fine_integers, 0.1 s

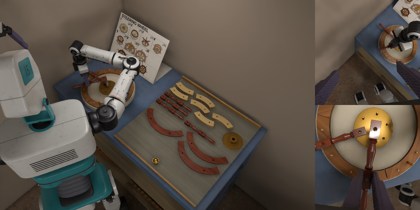R 489 -219 129, -1 0 -100, -100 1 1, 19. L 417 52 529, 27 -25 -93, -23 -95 19, 128. Base. Camera -639 -185 1311, 55 -24 -80, -39 -92 0
48880,-21925,12927,22018,-22292,-105,1914,41734,5200,52915,28706,-2983,4406,12800,0,0,0

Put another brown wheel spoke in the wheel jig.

49757,-19811,11727,21306,-23132,-36,15,41699,5154,52929,28700,-2988,4406,12800,1,1,4
